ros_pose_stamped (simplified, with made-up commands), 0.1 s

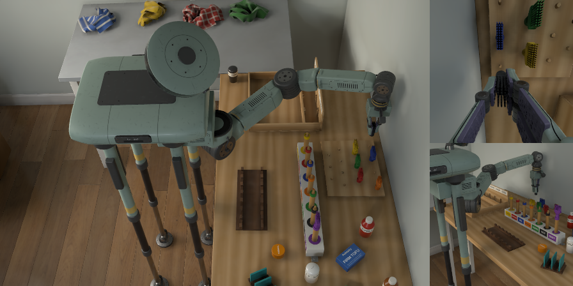R 844 121 129, 0 0 -100, -100 1 0, 13. Base. Camera 363 -1213 1680, -8 63 -77, 100 3 -7
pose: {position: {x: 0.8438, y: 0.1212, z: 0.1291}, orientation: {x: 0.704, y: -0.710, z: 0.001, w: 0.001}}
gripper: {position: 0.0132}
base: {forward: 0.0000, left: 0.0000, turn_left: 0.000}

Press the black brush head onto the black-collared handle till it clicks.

pose: {position: {x: 0.8321, y: 0.1042, z: 0.1770}, orientation: {x: 0.703, y: -0.711, z: 0.000, w: 0.001}}
gripper: {position: 0.0075}
base: {forward: 0.0001, left: -0.0001, turn_left: 0.000}
